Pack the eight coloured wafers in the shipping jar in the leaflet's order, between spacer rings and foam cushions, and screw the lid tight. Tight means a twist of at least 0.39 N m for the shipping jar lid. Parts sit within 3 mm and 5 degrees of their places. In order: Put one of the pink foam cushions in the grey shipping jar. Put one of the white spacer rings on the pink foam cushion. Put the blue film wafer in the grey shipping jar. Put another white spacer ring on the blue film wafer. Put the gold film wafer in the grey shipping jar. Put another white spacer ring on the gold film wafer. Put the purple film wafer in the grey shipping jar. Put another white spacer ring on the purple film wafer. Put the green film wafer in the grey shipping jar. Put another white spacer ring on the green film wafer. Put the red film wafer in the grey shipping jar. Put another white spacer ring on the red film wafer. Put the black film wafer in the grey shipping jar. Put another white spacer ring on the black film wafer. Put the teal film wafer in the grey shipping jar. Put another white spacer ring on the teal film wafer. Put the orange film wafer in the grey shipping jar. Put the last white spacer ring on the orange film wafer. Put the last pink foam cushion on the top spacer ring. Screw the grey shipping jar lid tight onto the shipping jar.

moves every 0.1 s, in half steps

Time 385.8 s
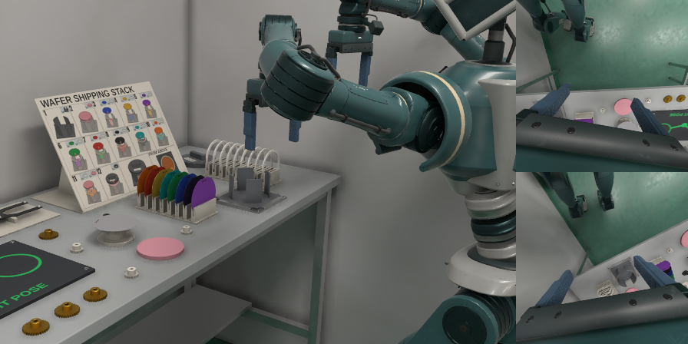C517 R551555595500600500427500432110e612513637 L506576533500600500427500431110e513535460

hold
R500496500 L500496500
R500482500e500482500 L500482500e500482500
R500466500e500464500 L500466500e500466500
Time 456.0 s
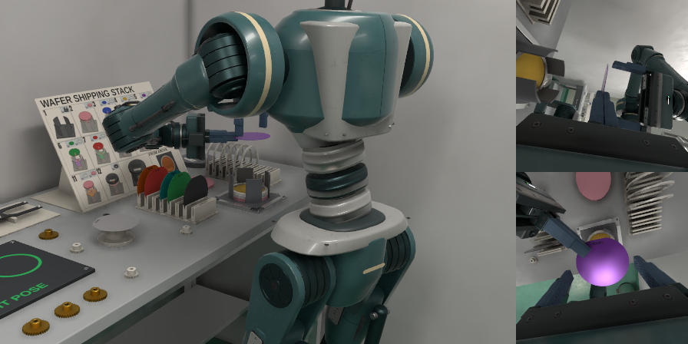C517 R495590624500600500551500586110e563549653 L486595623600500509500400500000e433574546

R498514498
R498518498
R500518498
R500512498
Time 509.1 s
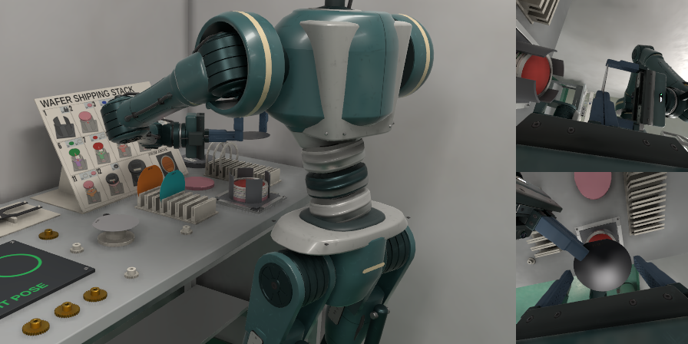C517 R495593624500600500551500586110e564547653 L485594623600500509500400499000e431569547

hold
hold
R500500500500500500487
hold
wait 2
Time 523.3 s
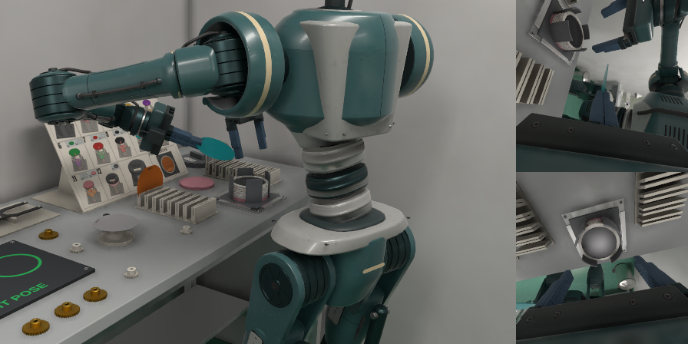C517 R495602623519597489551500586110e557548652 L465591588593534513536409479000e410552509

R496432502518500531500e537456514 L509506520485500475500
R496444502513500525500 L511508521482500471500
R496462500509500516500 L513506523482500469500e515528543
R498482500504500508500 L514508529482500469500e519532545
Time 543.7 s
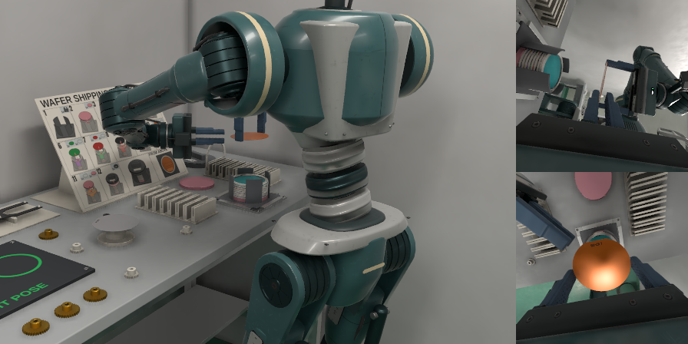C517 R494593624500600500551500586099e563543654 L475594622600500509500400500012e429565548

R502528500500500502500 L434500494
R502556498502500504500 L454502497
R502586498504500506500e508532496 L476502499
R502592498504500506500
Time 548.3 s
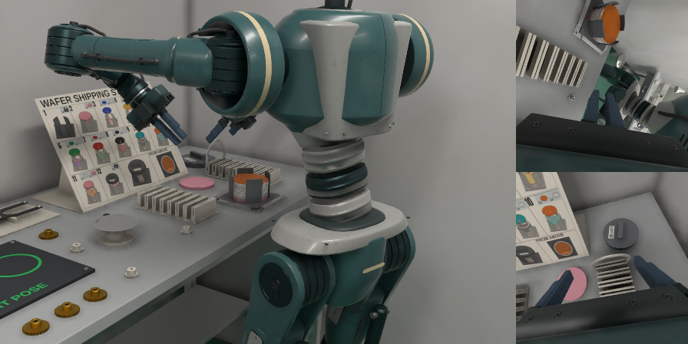C517 R471606678440571536551500586110e578555652 L453591592569572489569430481012e411532525

R482542539518500533500 L473500449510512533500
R493554514516500529500 L473500449510514533500
R496558502513500525500 L473500451508514534500e498460458
R496558496513500523500 L473500451508512534500e500464458
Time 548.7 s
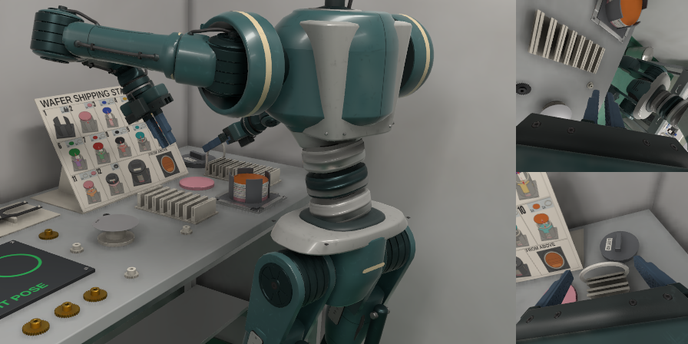C517 R469615684428555542551500586110e580567647 L448591582551586489581449471012e409524515

R500550498511500521500 L471498452508512536500
R502532498507500514500 L471498452508512536500
R500514500 L471498452508512534500
R500506500502500502500 L471500452510512533500
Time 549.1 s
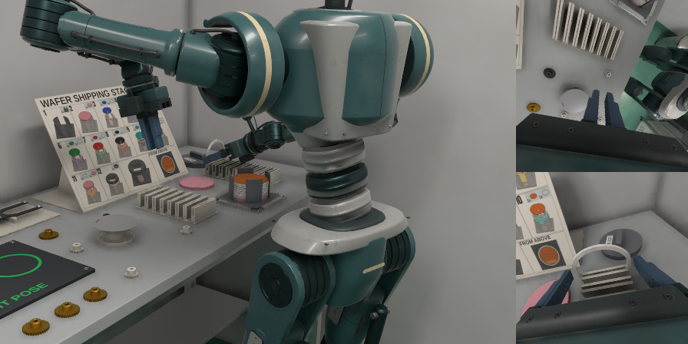C517 R469624683422543545550500586110e581578641 L441590570523597492588476460012e409520504

L473502455510512531500
L480504465510512527500
L485506475509510522500
L491506488507506514500
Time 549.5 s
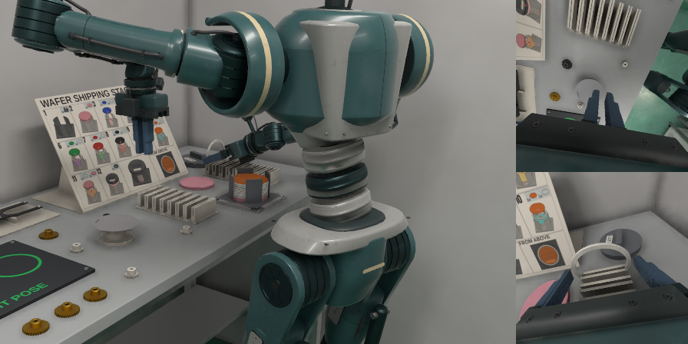C517 R469624683422542546550500586110e581579640 L436591563502600499587497451012e410519495

L498506496
hold
hold
hold
R500500500500500500485
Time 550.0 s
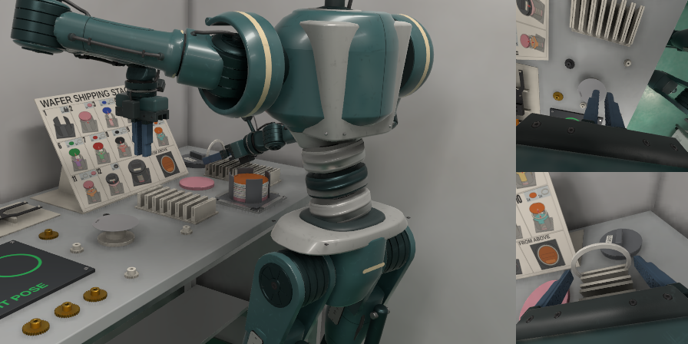C517 R469624683422542546550500586110e581579640 L436592562500600500587500451012e410520494

hold
hold
hold
R500494500
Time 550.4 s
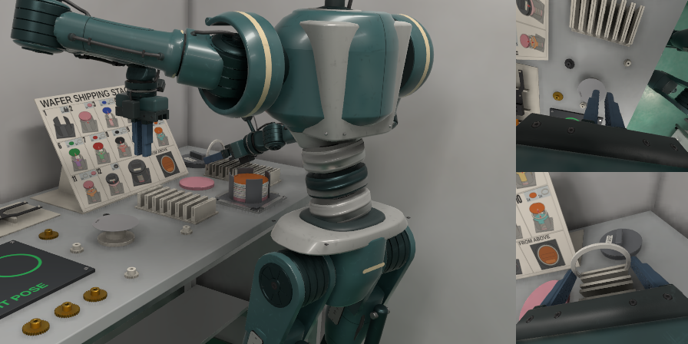C517 R469624683422542546550500586098e581579640 L436592562500600500587500451012e410520494

R500478500500500500496
R500460498500500498500
R502444494498500494500
R505444488493500488500
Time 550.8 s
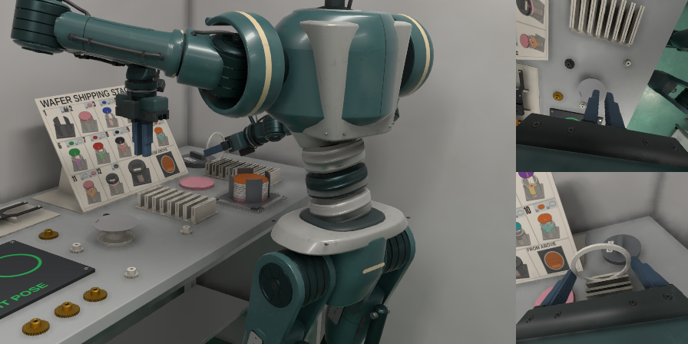C517 R469616683423544546551500586098e583573644 L436592562500600500587500451012e410520494

R512462473487500479500
R518480463482500471500
R520488459480500465500
R520490459480500465500
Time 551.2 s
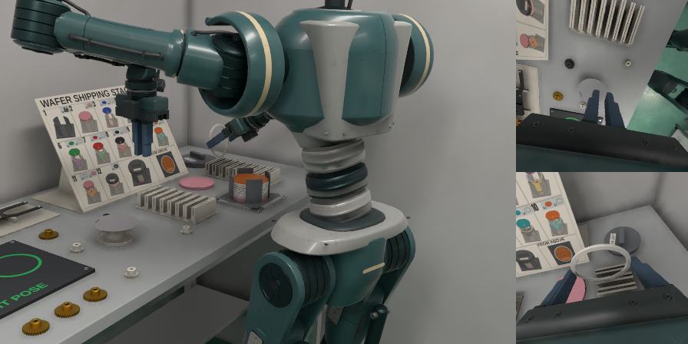C517 R472610676433562540551500586098e582560650 L436592562500600500587500451012e410520494

R520488457480498465500
R521488455478498465500
R521488455480500465500
R519490453480500465500
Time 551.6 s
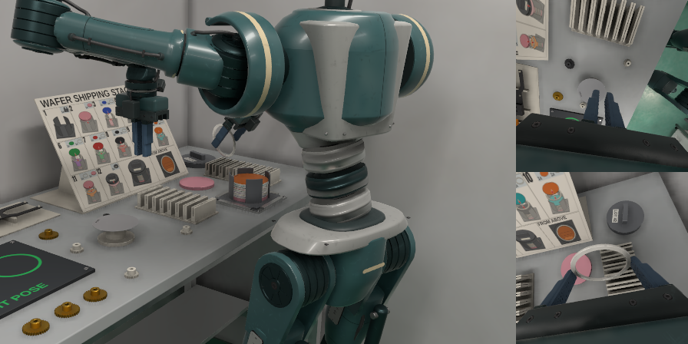C517 R476608667451582529551500586098e578552653 L436592562500600500587500451012e410520494

R519492453480500465500
R521494453480500465500
R523496451480500465500
R525500448480500465500
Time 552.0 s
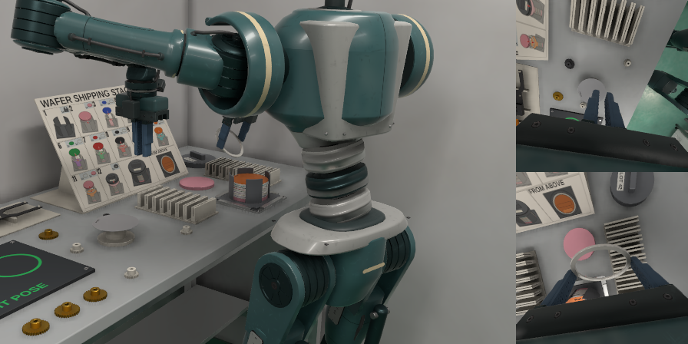C517 R481607656473595515550500586098e570548653 L436592562500600500587500451012e410520494

R525504448482500467500
R527510444480500465500
R527514442480500465500
R527518440480500465500
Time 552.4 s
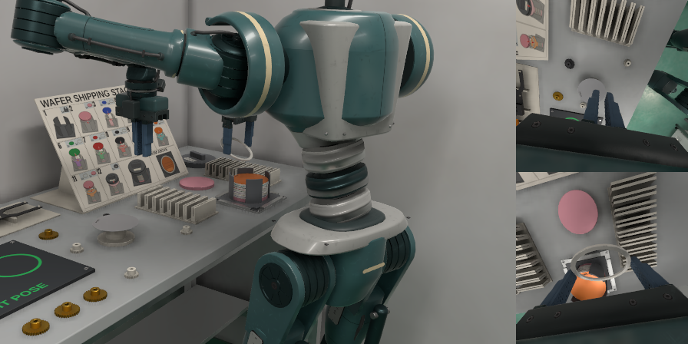C517 R486608644498600501550500586098e562548653 L436592562500600500587500451012e410520494

R527520438482500467500
R528522436482500467500
R529520438480500467500
R527518442482500469500
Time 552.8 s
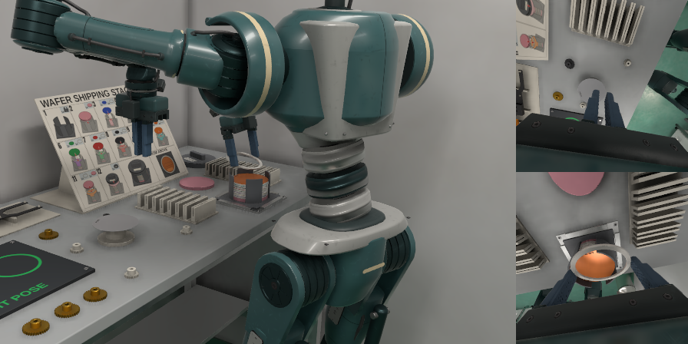C517 R492613631523596487551500586098e554552650 L436592562500600500587500451012e410520494

R519514455487500475500
R514510467489500483500
R507506482493500490500
R504504492
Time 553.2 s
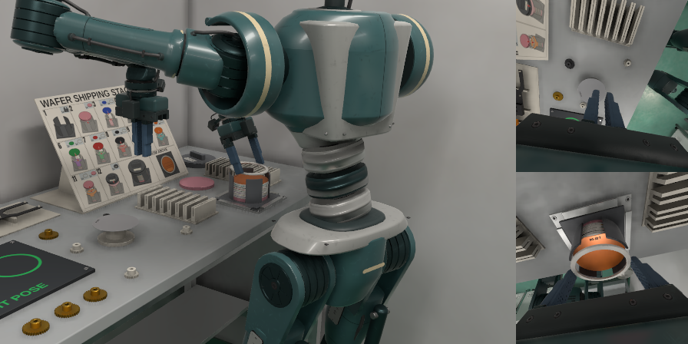C517 R495615623536591479550500586098e549555648 L436592562500600500587500451012e410520494

R502502498500500498500
hold
hold
R500500500498502498500
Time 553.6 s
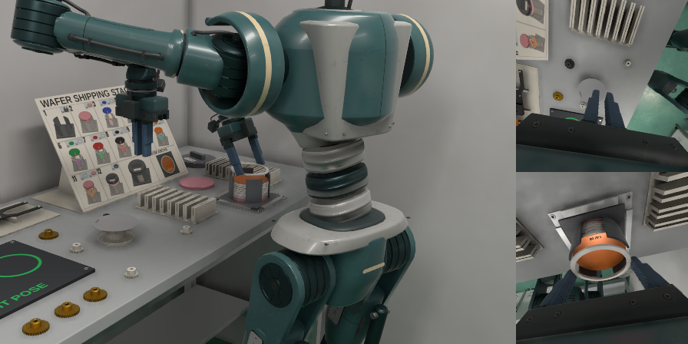C517 R496616623537591479550500586098e549555648 L436592562500600500587500451012e410520494

R500502500498502496500
R500502500496502494500
R502504500496500494500
R500510500498500496500
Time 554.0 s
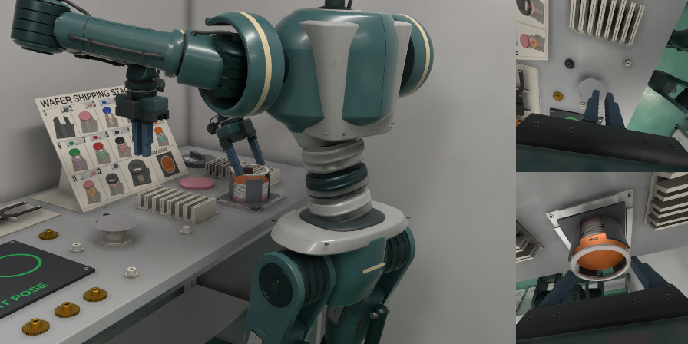C517 R496616623539589476552501586098e548556647 L436592562500600500587500451012e410520494

R500518500
R500520500
R500518500e498502498
R500512500
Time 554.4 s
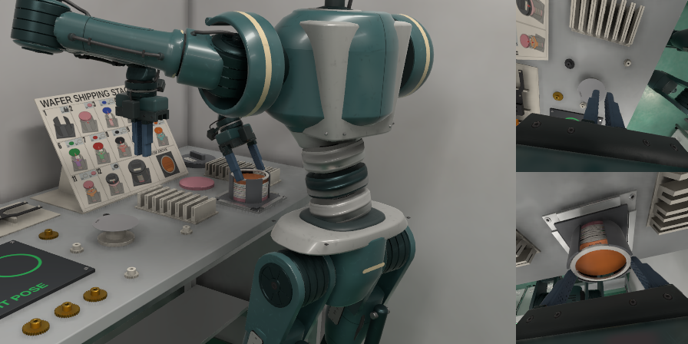C517 R496620623540588476551500586098e547557646 L436592562500600500587500451012e410520494

hold
hold
hold
R500500500500500500512
hold
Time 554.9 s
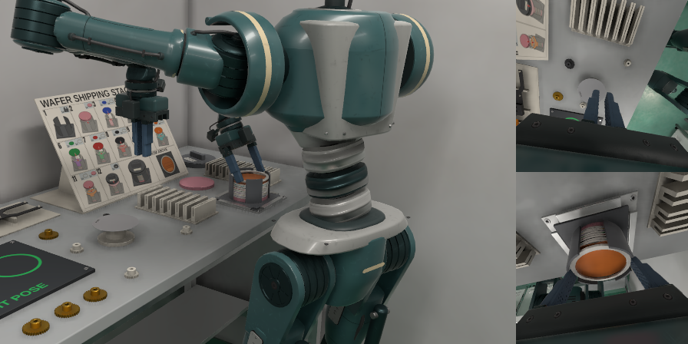C517 R496621623540588476552500586099e547557646 L436592562500600500587500451012e410520494

hold
hold
R500490500
R500474500
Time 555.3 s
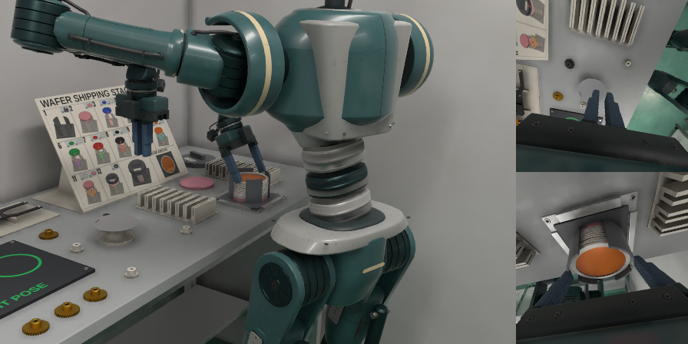C517 R496621623540588476551500586110e547557646 L436592562500600500587500451012e410520494

R487468511504506504500
R461476526509516510500
R442492541513524513500
R433510548517528513500
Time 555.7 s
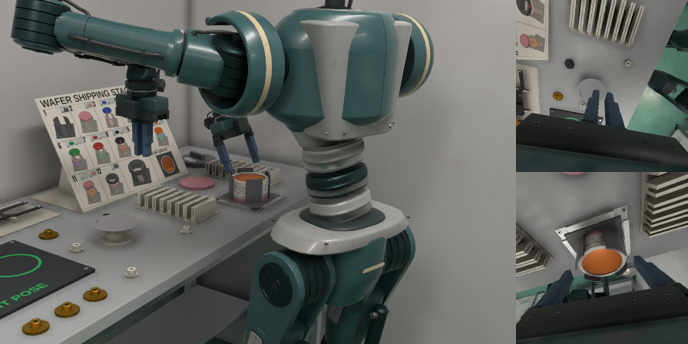C517 R489615628532592477560499580110e545554647 L436592562500600500587500451012e410520494

R429522550519530515500
R427526550519530517500e467496486
R429526550517530517500
R429524550517530517500
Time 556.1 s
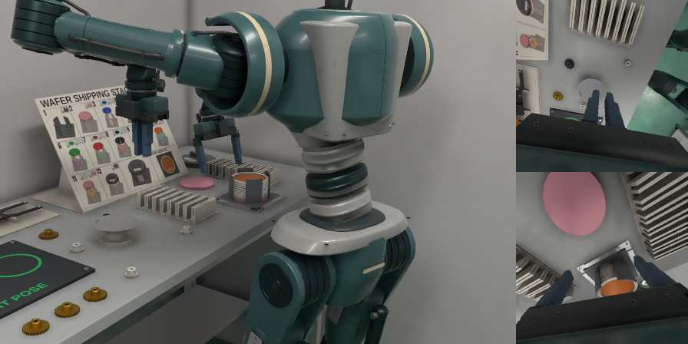C517 R476619637520596482575497567110e538554643 L436592562500600500587500451012e410520494

R429528550519530517500
R431530550519530517500
R442532541519528515500
R458538530519526513500
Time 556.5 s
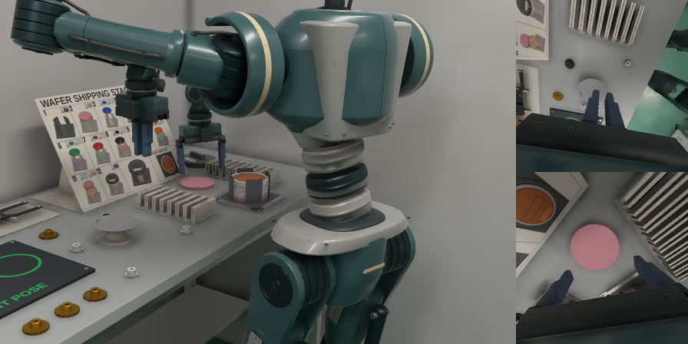C517 R461625648506599492588499548110e530556637 L436592562500600500587500451012e410520494

R475536519515518509500
R490524509508510506500
R496510502
R500504500
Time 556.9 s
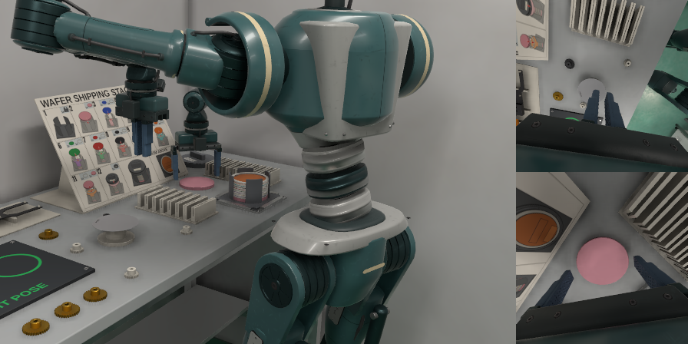C517 R457631651500600500593500537110e528558635 L436592562500600500587500451012e410520494

hold
hold
hold
R502510500
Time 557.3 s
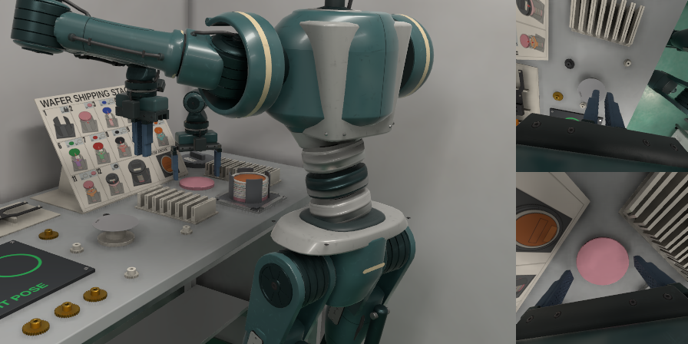C517 R457631651500600500593500537110e528558635 L436592562500600500587500451012e410520494

R502522500500502500500
R502526500
R500522500
R500512500
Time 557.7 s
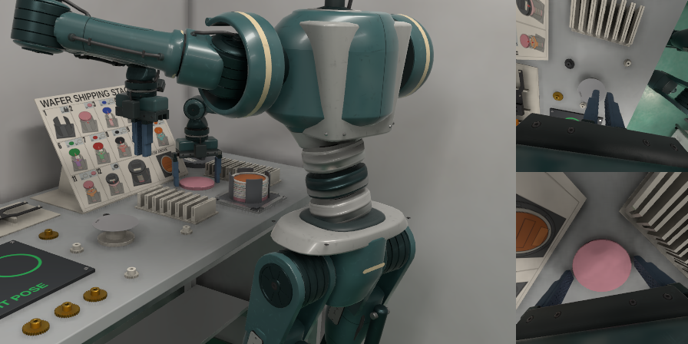C517 R457636652500600500593500537110e528561634 L436592562500600500587500451012e410520494

R500506498
hold
hold
R500500500500500500481
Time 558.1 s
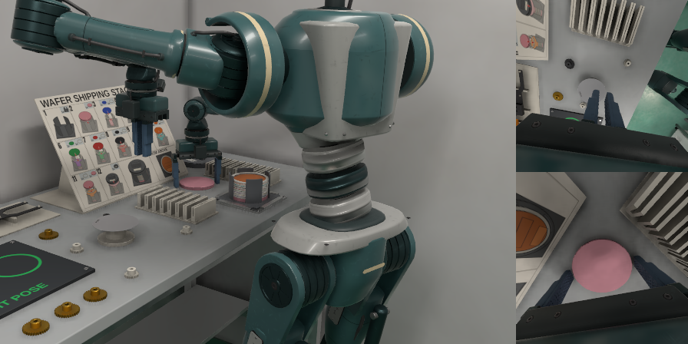C517 R457637651500600500593500537110e528561633 L436592562500600500587500451012e410520494

hold
hold
hold
R500496500500498500500
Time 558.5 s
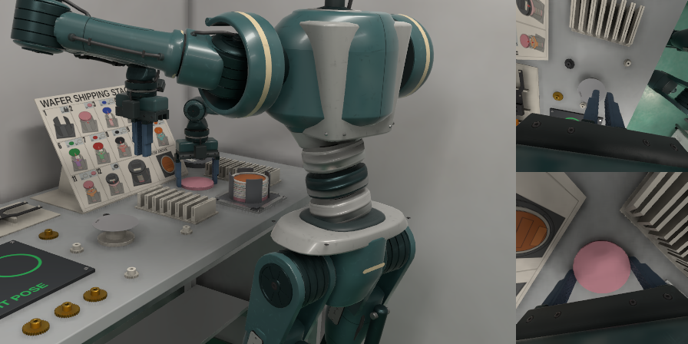C517 R457637651500600500593500537094e528561633 L436592562500600500587500451012e410520494

R500484500500496500500
R500468500500492500500
R506442496500482500500e518466527
R516422491500474500500e528456538
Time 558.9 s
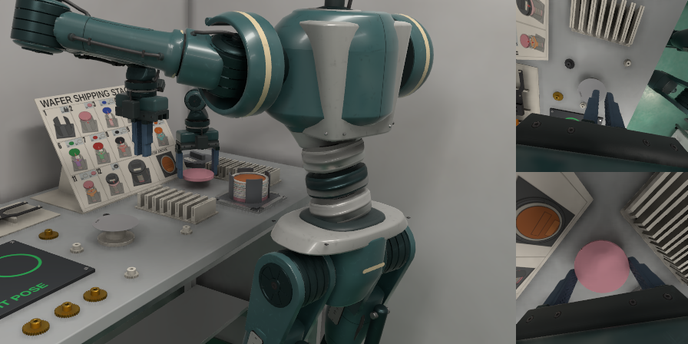C517 R458627651500600500589500546092e530557637 L436592562500600500587500451012e410520494

R531420480500468500500e547458545
R548432465498466500500e559464547
R563452454498468498500e566478540
R573472448498468498500e570488534
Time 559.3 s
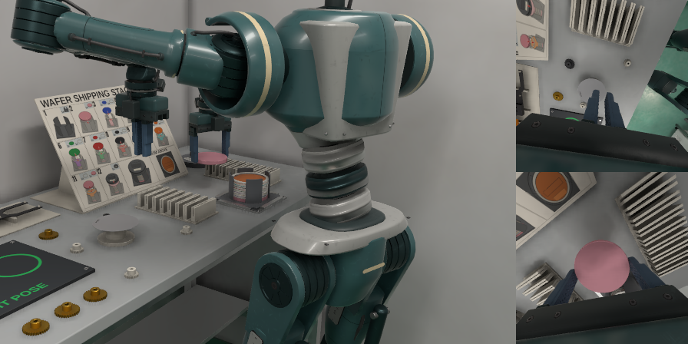C517 R467615644499600500577500563092e542550646 L436592562500600500587500451012e410520494

R581488441498470498500
R579496441500474500500
R577500443500474500500
R573504448498476498500
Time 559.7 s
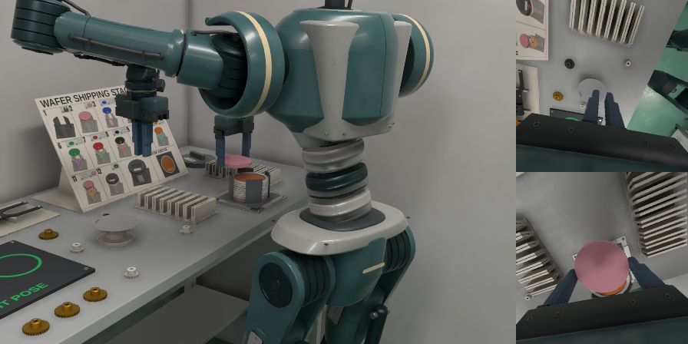C517 R485613631499600501561500580091e556549651 L436592562500600500587500451012e410520494

R565506454498478498500
R554506461498482498500
R533506474498488498500
R513506489500494498500
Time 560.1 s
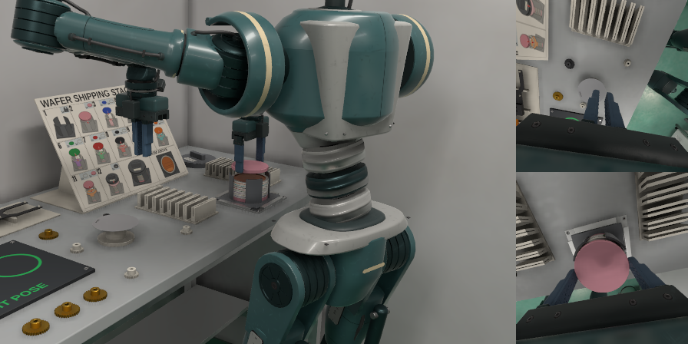C517 R495614624500600500551500586091e564550653 L436592562500600500587500451012e410520494

R502504498500498500500
hold
hold
hold
R498504500500500498500
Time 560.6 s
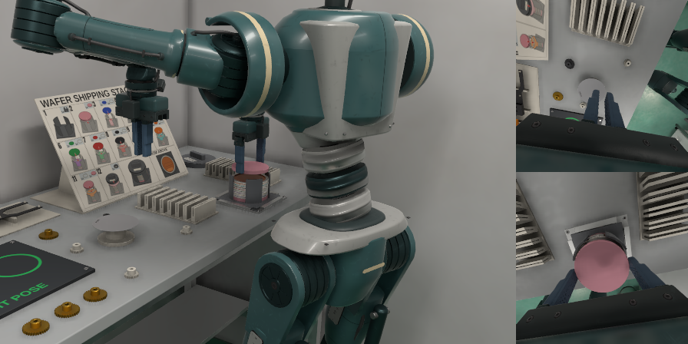C517 R495615624500600500551500586092e564550653 L436592562500600500587500451012e410520494

R498508500
R500514498
R500518498
R500522500
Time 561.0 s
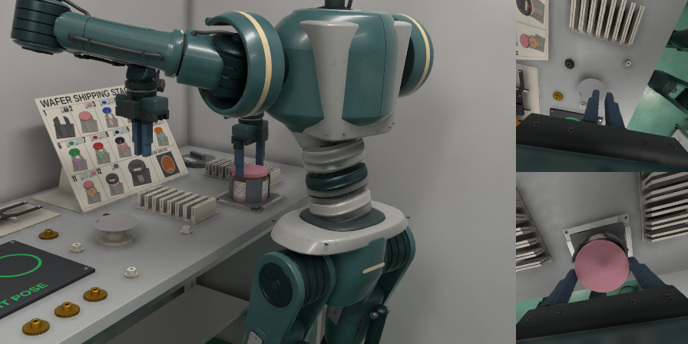C517 R495617624501600500551500586091e563551652 L436592562500600500587500451012e410520494

R500520500
R500512500
hold
hold
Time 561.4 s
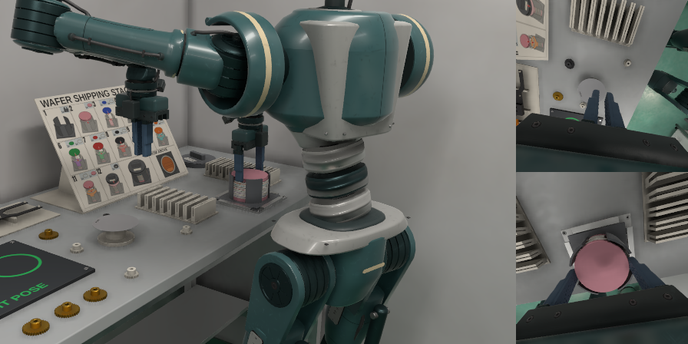C517 R494620624501600500551500586091e563553652 L436592562500600500587500451012e410520494

R500500500500500500519
hold
hold
hold
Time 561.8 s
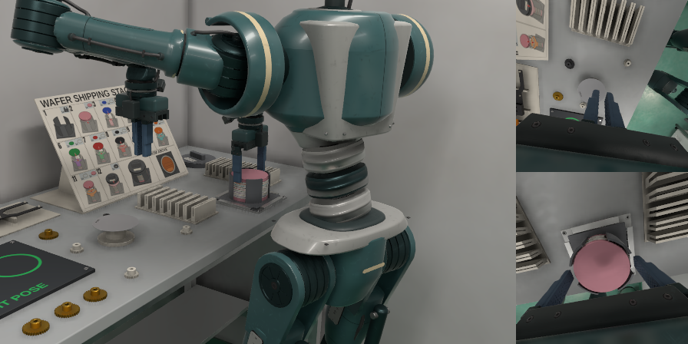C517 R494620624501600500551500586110e563553652 L436592562500600500587500451012e410520494

hold
R500490500
R500478500e498482504
R500458502
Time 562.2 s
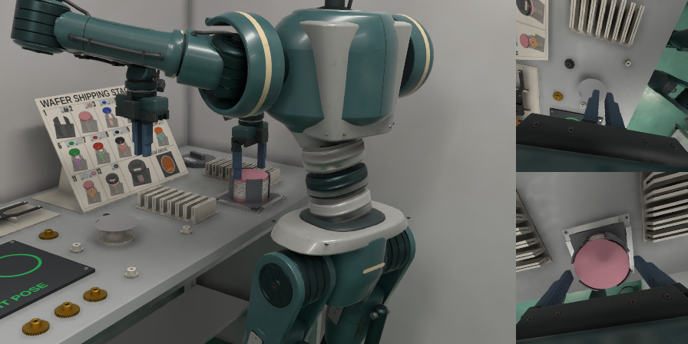C517 R494617624500600500551500586110e563551652 L436592562500600500587500451012e410520494

R500444502
R500442500
R500452500
R500470500
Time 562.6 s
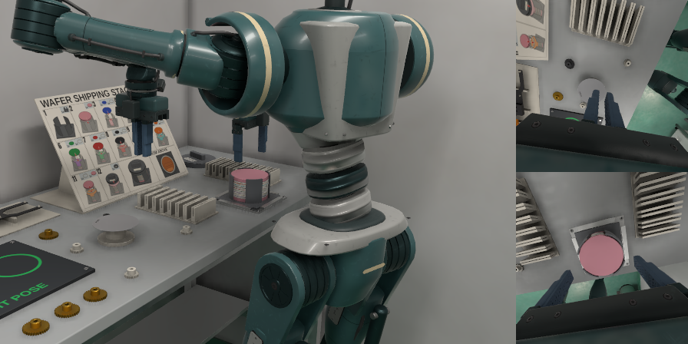C517 R495606624500600500551500586110e563546653 L436592562500600500587500451012e410520494

R498486500
hold
hold
hold
B501500503
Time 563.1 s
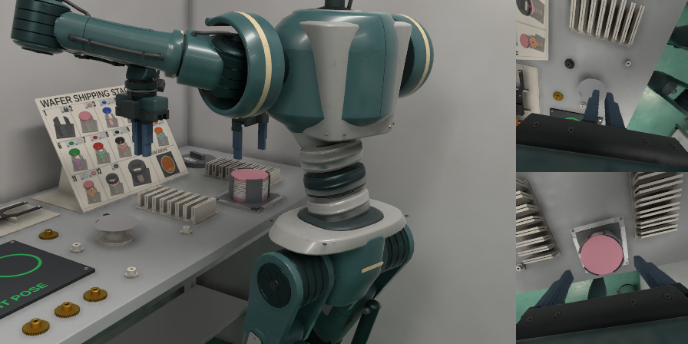C517 R494605624500600500551500586110e563545653 L436592562500600500587500451012e410520494

B502500513
R500500500 B505500528
B508501543
B510501555
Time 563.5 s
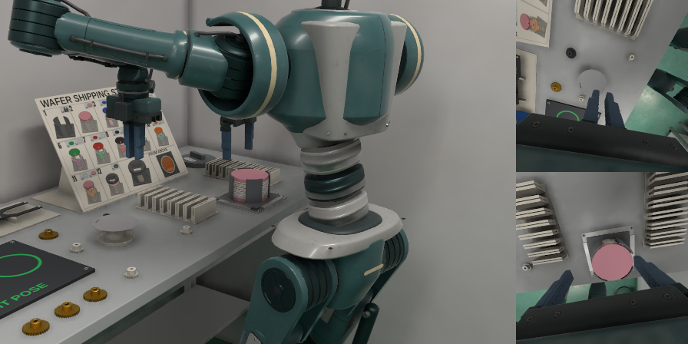C517 R484605621500600500542500591110e553545656 L432592554500600500591500459012e412520486

B512502564
B513502571
B513502573
B513501573
